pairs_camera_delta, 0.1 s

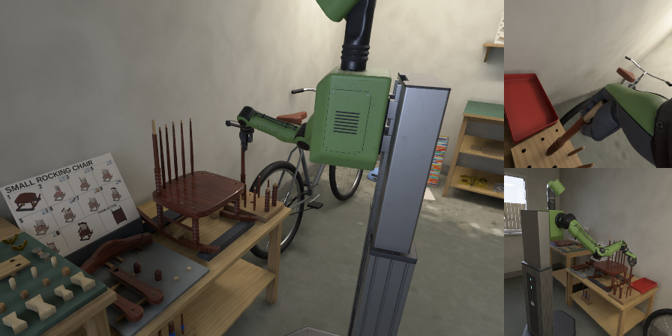R -37 -95 1651, -3 89 46, 5 -46 89, 6, tips 15 36 124, 24 64 126, 7 52 125, -10 40 63. Base. Camera 838, 3 -92 -39

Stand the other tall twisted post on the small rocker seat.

position x=-5 y=-38 z=-18 rotation rx=+0.0 ry=+1.3 rz=+0.6 grip=-6 thumb thumb_x=+1 thumb_y=+3 thumb_z=-1 index index_x=-1 index_y=-5 index_z=-1 middle middle_x=+0 middle_y=-2 middle_z=-1 ring ring_x=+0 ring_y=+0 ring_z=-2
